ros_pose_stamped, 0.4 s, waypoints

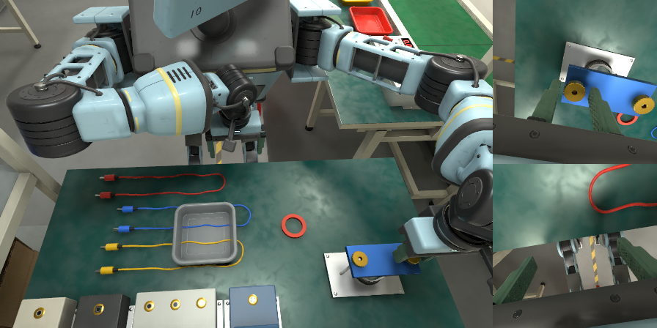R 305 33 47, 0 1 -100, 0 -100 -1, 110. L 627 322 131, 0 0 -100, -5 -100 0, 39. Base. Camera 740 -3 644, -55 8 -83, 11 99 2
right_pose: {position: {x: 0.3049, y: 0.0333, z: 0.0474}, orientation: {x: -1.000, y: 0.001, z: 0.002, w: 0.004}}
right_gripper: {position: 0.1100}
left_pose: {position: {x: 0.6268, y: 0.3219, z: 0.1314}, orientation: {x: 1.000, y: -0.026, z: 0.001, w: 0.002}}
left_gripper: {position: 0.0390}
base: {forward: 0.0000, left: 0.0000, turn_left: 0.000}

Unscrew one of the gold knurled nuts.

right_pose: {position: {x: 0.3048, y: 0.0333, z: 0.0475}, orientation: {x: -1.000, y: 0.001, z: 0.002, w: 0.004}}
left_pose: {position: {x: 0.6268, y: 0.3220, z: 0.1313}, orientation: {x: 1.000, y: -0.026, z: 0.001, w: 0.002}}
left_gripper: {position: 0.0000}
